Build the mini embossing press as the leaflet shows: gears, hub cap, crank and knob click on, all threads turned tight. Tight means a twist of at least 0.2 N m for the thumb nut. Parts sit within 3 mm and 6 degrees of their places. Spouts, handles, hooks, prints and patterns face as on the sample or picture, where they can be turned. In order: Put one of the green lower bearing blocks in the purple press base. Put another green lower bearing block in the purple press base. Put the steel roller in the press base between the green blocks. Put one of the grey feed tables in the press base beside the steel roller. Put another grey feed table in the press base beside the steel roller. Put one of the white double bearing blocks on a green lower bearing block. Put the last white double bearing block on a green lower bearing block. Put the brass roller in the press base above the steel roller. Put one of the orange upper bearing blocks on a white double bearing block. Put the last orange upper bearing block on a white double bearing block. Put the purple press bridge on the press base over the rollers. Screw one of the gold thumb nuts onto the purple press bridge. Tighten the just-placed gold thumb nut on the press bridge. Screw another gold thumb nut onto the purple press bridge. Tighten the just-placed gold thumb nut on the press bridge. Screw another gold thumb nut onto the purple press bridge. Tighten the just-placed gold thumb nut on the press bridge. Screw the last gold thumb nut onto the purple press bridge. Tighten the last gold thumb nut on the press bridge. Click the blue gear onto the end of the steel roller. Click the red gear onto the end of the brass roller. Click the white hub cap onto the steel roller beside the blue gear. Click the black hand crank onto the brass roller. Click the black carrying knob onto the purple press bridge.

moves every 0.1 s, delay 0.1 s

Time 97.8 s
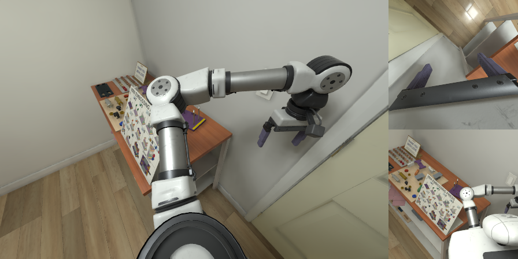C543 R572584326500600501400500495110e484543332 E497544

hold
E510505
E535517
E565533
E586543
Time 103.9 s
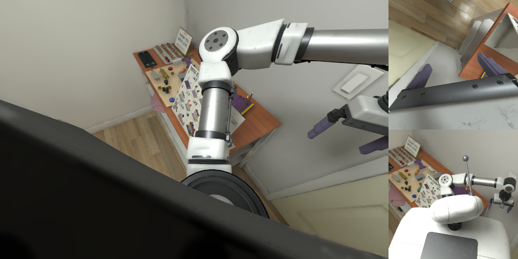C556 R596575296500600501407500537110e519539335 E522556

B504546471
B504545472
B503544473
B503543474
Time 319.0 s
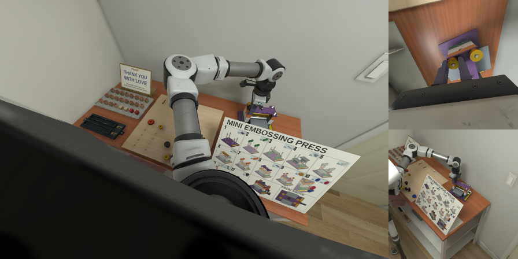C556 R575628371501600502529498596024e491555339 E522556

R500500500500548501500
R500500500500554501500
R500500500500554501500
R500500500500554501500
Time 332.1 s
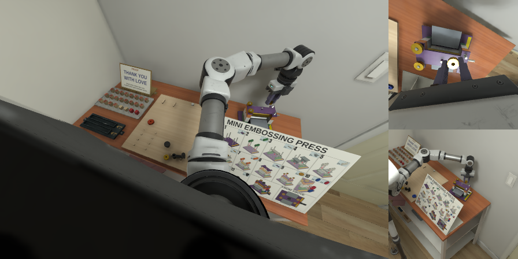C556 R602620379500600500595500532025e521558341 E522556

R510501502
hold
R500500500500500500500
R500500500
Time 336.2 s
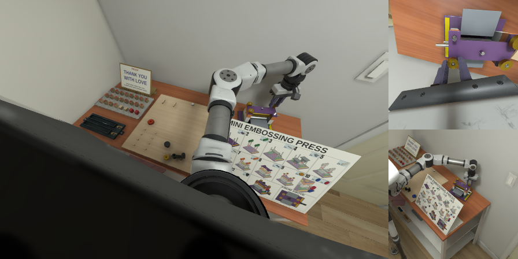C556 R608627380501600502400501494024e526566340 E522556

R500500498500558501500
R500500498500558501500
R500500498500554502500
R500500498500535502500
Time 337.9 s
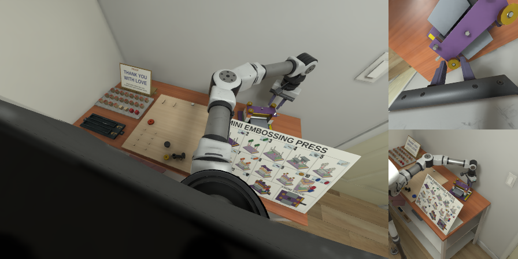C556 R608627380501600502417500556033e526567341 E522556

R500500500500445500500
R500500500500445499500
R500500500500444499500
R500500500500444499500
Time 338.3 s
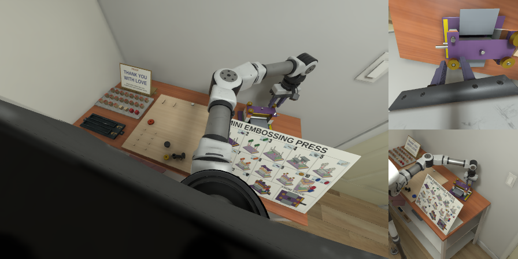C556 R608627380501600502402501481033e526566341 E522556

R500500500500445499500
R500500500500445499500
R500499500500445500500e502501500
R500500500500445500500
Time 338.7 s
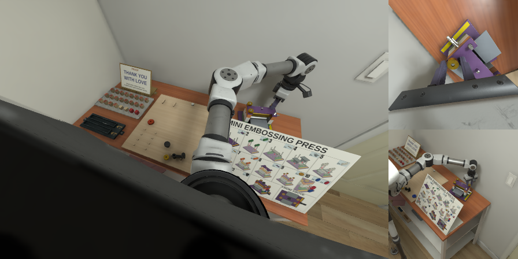C556 R608627380501600502444502417033e526565341 E522556

R500501500500445499500
R500500500500445499500
R500499500500444499500
R500500500500444500500
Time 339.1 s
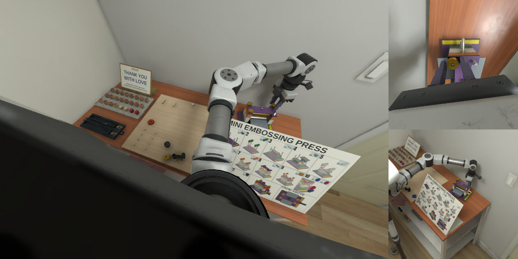C556 R608627380501600501519501402033e526566340 E522556

R500500500500445500500
R500500500500445499500
R500500500500445499500
R500500500500445500500
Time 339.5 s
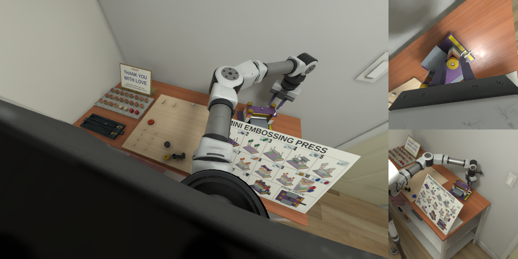C556 R608627380501600501583500445033e526564340 E522556

R500500500500445500500
R500500500500445499500
R500500500500445499500
R500500500500444500500
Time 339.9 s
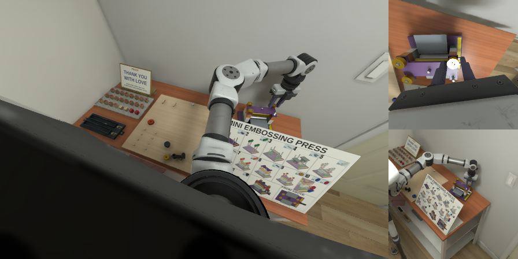C556 R608627380501600501598499519033e526563340 E522556

R500500500500444500500
R500500500500445500500
R500500500500445499500
R500500500500448499500
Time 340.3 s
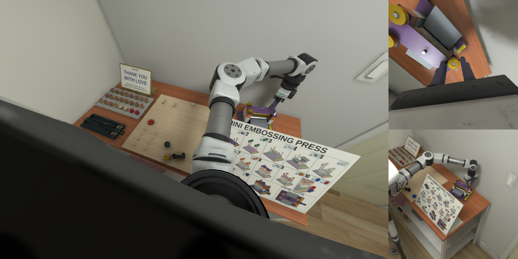C556 R608627380500600501556499583033e527561340 E522556

R500500500500466500500
hold
hold
R500500500500500500467
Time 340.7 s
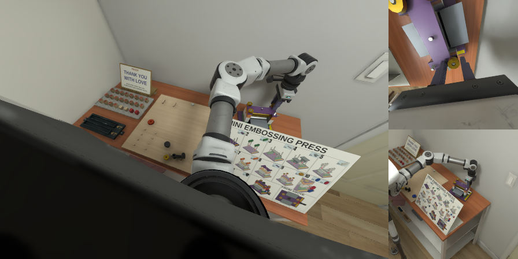C556 R608627380500600501519499598033e527560340 E522556

hold
hold
hold
hold
hold
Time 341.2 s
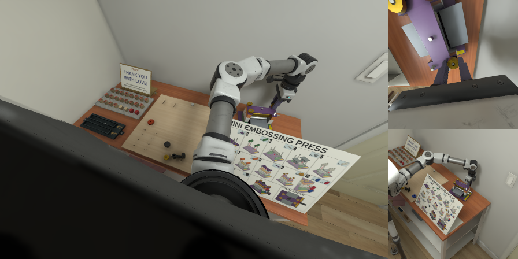C556 R608627380501600502519498598024e527560340 E522556

R500500499500504500500
R500500499500522500500
R500500499500542501500
R500500499500553501500
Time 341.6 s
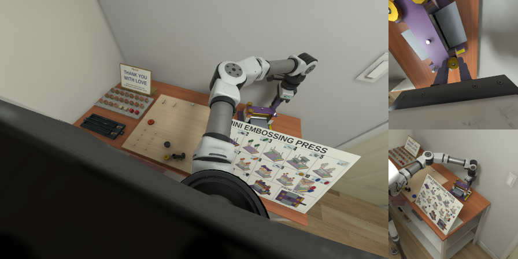C556 R608627380501600502537498593024e527560340 E522556

R500500499500556501500
R500500500500556501500
R500500500500556501500
R500500500500556501500
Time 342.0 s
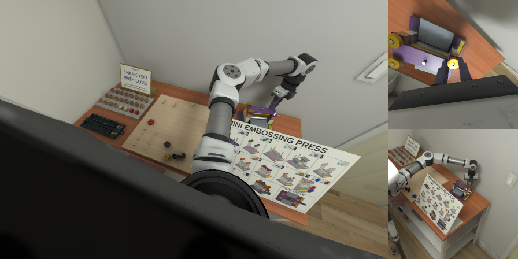C556 R608627380501600502592499540024e527562340 E522556

R500500500500556501500
R500500500500556501500
R500500500500555501500
R500500500500555501500
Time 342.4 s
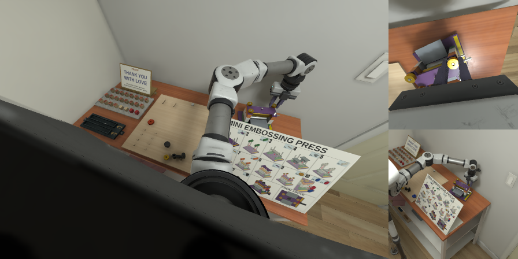C556 R608627380501600502593499462024e526563340 E522556

R500500500500555501500
R500500500500556502500
R501500499501556502500
R501500499501555501500
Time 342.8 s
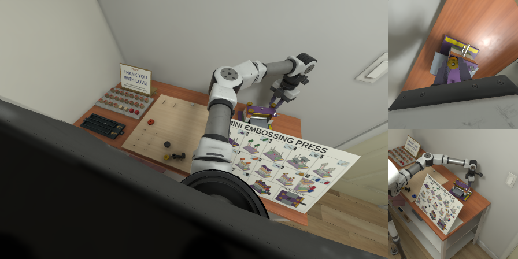C556 R608627380501600501539501408024e526565340 E522556

R501500499500555501500
R500500499500556501500
R501500499500556501500
R501500499500555500500
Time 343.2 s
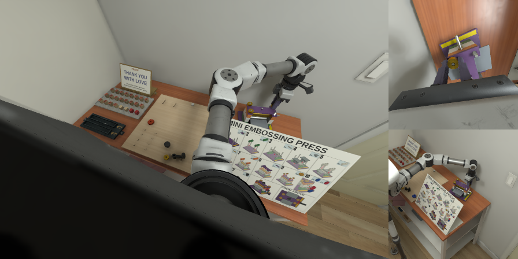C556 R608627380500600501462501407024e526566340 E522556

R501500499500555500500
R501500499500556501500
R501500499500556501500
R500500499500555501500
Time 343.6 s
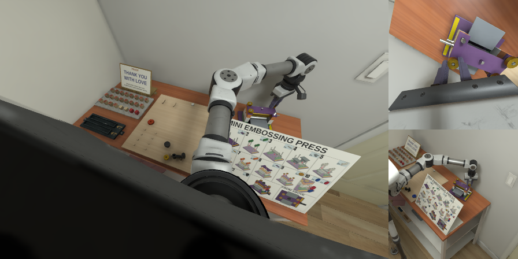C556 R608627380501600501408501461024e526566340 E522556

R500500499500555501500
R500500499500556501500
R500500499500556501500
R500500499500555501500
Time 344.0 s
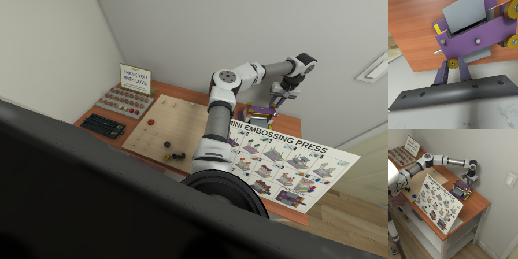C556 R608627380501600501407501538024e526567341 E522556

R500500499500552501500
R500500499501534501500
hold
hold
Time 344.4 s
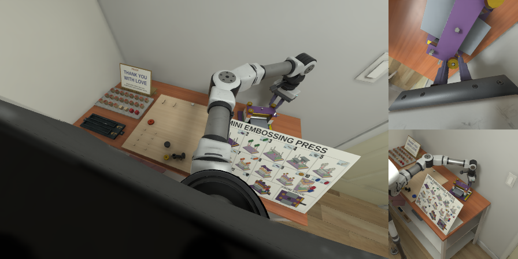C556 R608627380501600501444500583024e526568341 E522556

R500500499500500501500
hold
hold
R500500499500500501510
R500500499500500501509
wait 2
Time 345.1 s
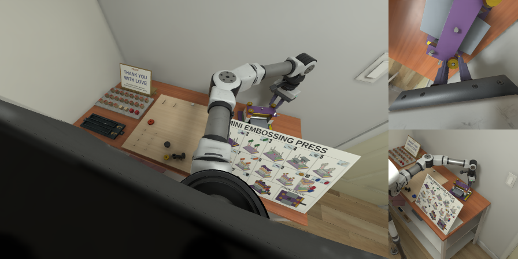C556 R608627380501600501445500583025e526568341 E522556

hold
hold
R499500500500496500500
R500500500500478500500
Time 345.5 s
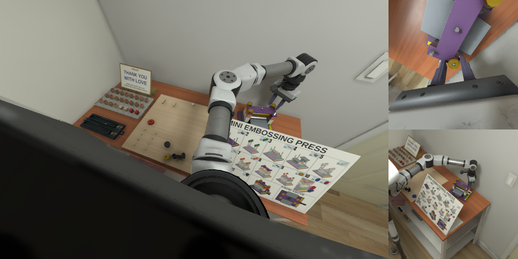C556 R608627380501600501444499583033e526568341 E522556

R500500500500458500500
R500500500500447500500
R500500500500445499500
R500500500501444499500
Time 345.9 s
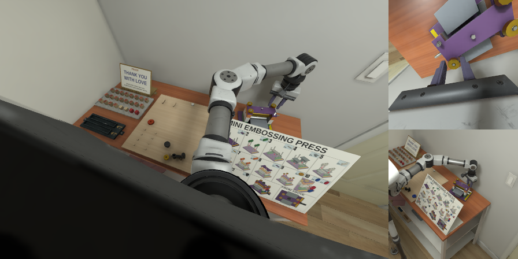C556 R608627380500600501408500539033e526567341 E522556

R500500500500444500500
R500500500500445500500
R500500500500445499500
R500500500500445499500e497503500
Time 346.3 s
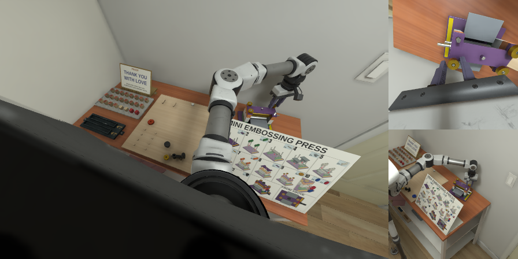C556 R608627380500600501408501462033e527566340 E522556

R500500501500445499500
R500500501500445500500
R500500500500445500500
R500500499500444499500
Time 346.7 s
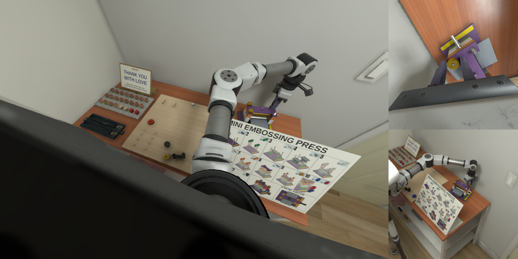C556 R608627380500600501461501408033e526566340 E522556

R500500500500444499500
R500500500500445499500
R500500500500445500500
R500500500500445500500
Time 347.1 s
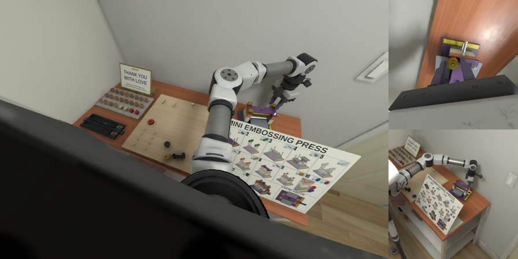C556 R608627380501600501538501408033e526566340 E522556

R500500500500445500500
R500500500500445499500
R500500500500445499500
R499500500500444500500
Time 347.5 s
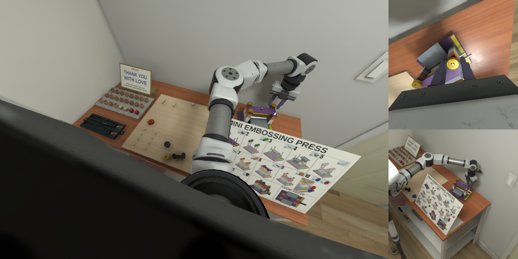C556 R608627380501600501592500462033e527564340 E522556

R500500500500444500500
R500500500500445500500
R500500500501445499500
R500500500500445499500
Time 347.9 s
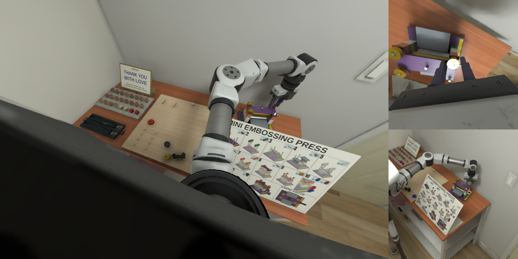C556 R608627380500600501592499538033e527563340 E522556

R500500500500445500500
R500500500500445500500
R500499500500448500500
R500499500500466499500
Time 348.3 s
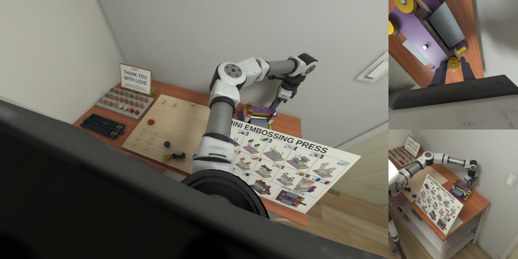C556 R608627380500600502539498592033e527561340 E522556

hold
R500501500500498500500
R500501500500500500467
R500500500
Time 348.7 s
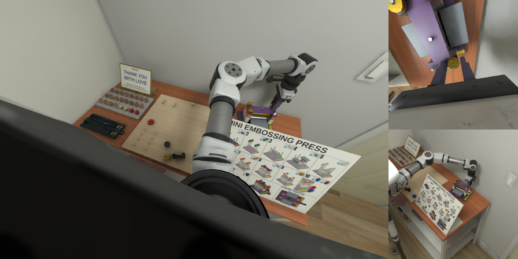C556 R608627380501600502519498598033e527560340 E522556

hold
hold
hold
hold
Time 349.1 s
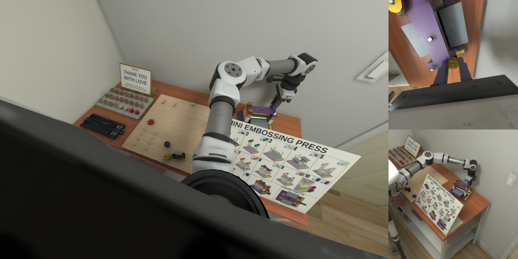C556 R608627380501600502519498598024e527560340 E522556

R500500499500504501500
R500500499500522501500
R500500499500542501500
R500500499500553501500
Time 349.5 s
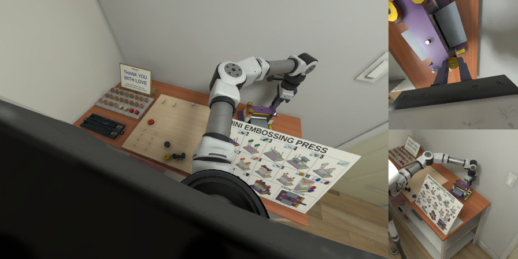C556 R608627380501600502538498593024e527561340 E522556

R500500500500555501500
R500500500500556501500
R500500500500556501500
R500500500500555501500
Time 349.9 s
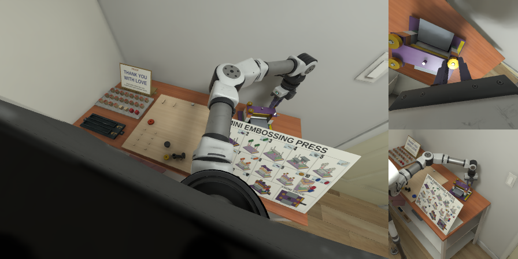C556 R608627380501600502592498539024e527562340 E522556

R500500500500555501500
R500500500500555501500
R500500500500556501500
R500501500500556502500
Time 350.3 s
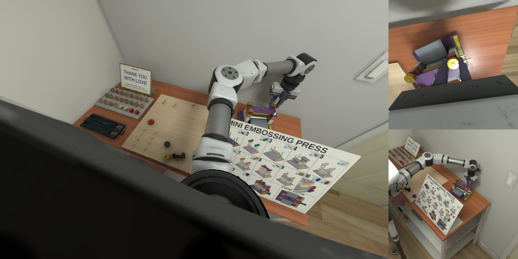C556 R608627380501600501593499463024e526564340 E522556

R500501500501555502500
R501500500501555501500
R501500500500555501500
R501500499500556501500
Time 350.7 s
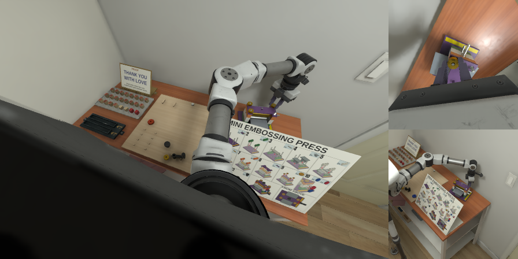C556 R608627380501600501539501408024e526565340 E522556

R501500499501556501500
R501500499501556501500
R501500499500555501500
R501500499500555501500
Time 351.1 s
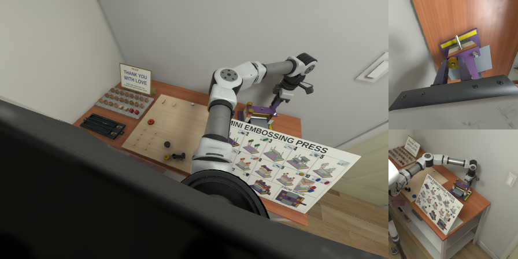C556 R608627380501600501462502407024e526566340 E522556

R501501499500555501500
R501501499500556501500
R501501499500556501500
R500500499500556501500
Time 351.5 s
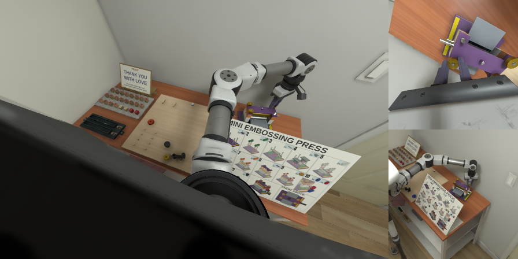C556 R608627380501600502408501461024e526567341 E522556

R500500499500555501500
R500500498500555501500
R500500498500555501500
R500500498500556501500
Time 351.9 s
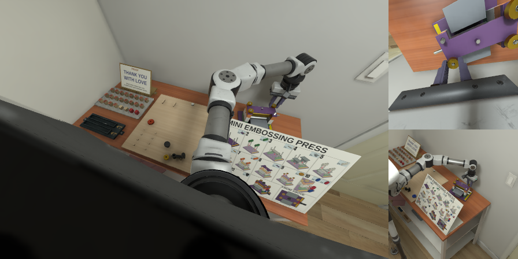C556 R608627380501600502407501537024e526567341 E522556

R500501499500552502500
R500500499500534502500
hold
hold
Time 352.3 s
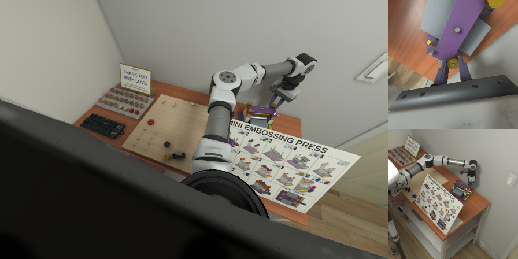C556 R608627380501600501444500583024e526568341 E522556

hold
R500500499501500500510
R500500499501500500509
R500500499500500501500
hold
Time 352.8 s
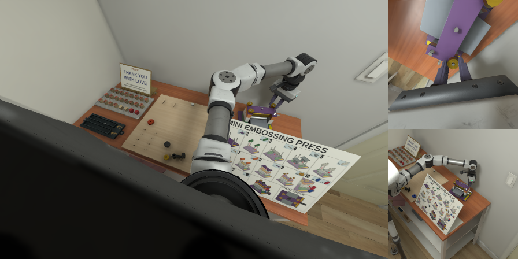C556 R608627380501600502444499583024e526568341 E522556

hold
hold
R500500500500488500500
R500500500500467500500
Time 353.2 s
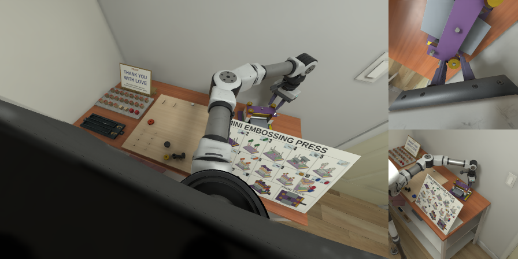C556 R608627380500600501444499583033e526568341 E522556

R500500500500451499500
R500500500500446499500
R499500500500445500500
R500500500500445500500
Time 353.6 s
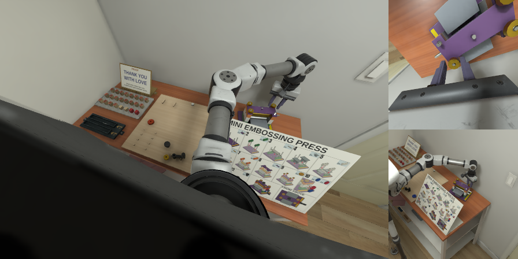C556 R608627380501600501408500538033e526567341 E522556

R500500500500445500500
R500500500500445499500
R500500501500444499500
R500500501500444499500e498501500
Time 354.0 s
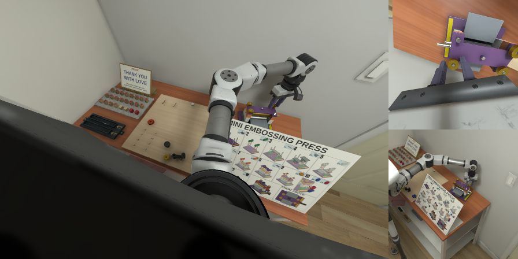C556 R608627380500600501407501462033e526566340 E522556

R500500500500445500500
R500500499500445500500
R500500500500445500500
R500500500501445499500
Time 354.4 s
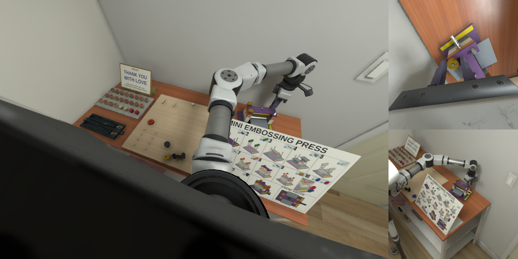C556 R608627380500600501462501408033e527566340 E522556

R500500500501445499500
R500500500500445499500
R500500500499444499500
R500500500500444500500
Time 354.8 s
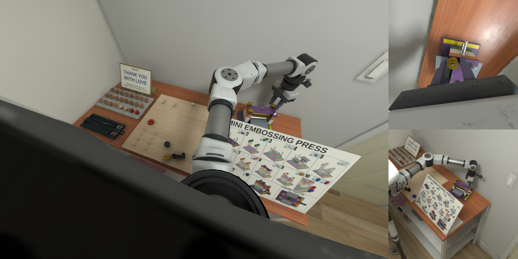C556 R608627380501600502538501407033e526565340 E522556

R500500500500445500500
R500500500500445499500
R499500500500445499500
R500500500500445500500
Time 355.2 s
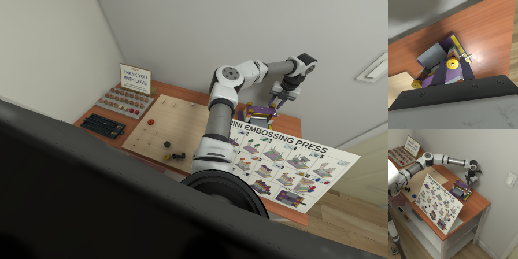C556 R608627380501600501592500462033e526564340 E522556

R500500500500445500500
R500500500500445499500
R500500500500444499500e498500500
R500500500500444500500
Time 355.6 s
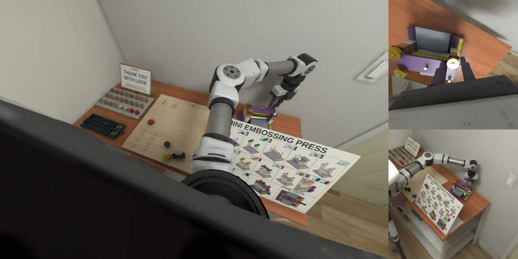C556 R608627380501600501593499538033e526562340 E522556

R500500500500445500500
R500500500500445500500
R500500500500456499500
R500500500500477500500
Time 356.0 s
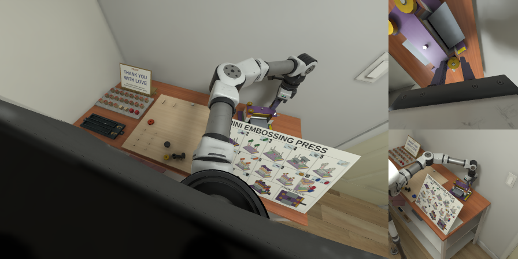C556 R608627380500600501538499592033e527562340 E522556

hold
R500500500500500500500
R500500500500501500467
hold
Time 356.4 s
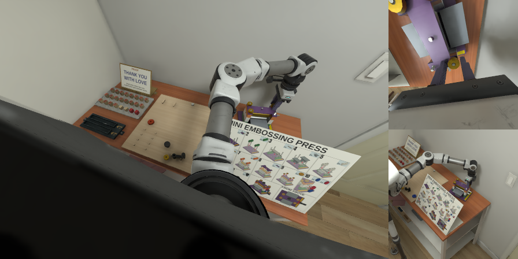C556 R608627380500600501519499598033e527561340 E522556

R500500500500500500500
hold
hold
hold
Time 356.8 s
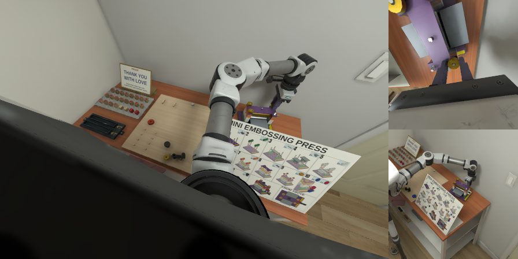C556 R608627380500600502519498598025e527561340 E522556

hold
hold
R500500499500512500500
R500500499500534500500
R500500499500551501500
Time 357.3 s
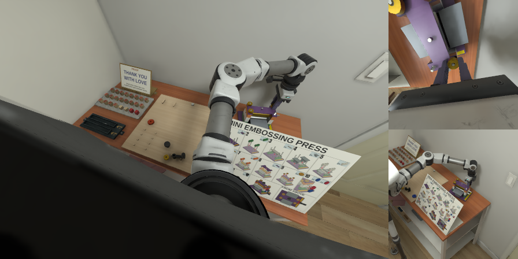C556 R608627380500600502524498597024e527561340 E522556

R500500499500557501500
R500500499500558501500
R500500499500558501500
R500500499500557501500
